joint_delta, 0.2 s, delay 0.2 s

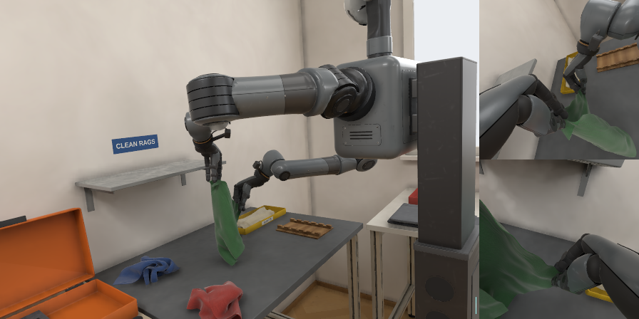R joints 29 23 -56 97 10 -55 80, 564 70 159, 0 45 -89, 100 0 0, 0, tips 16 42 124, 24 51 124, 6 51 126, -13 47 121. L joints 43 84 -48 123 91 -47 -7, 528 202 302, 0 0 -100, -59 81 0, 0, tips 12 -41 123, 24 -51 125, 6 -53 125, -13 -47 121. Torso joints 794. Base. Camera -297 927 502, 69 -71 -13, -72 -69 -8

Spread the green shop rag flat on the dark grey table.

R548549494578546369457501t506532484i499483492m500488493r500500500 L509475517456597453340500t509467484i498519491m500510494r500499500 B500500500
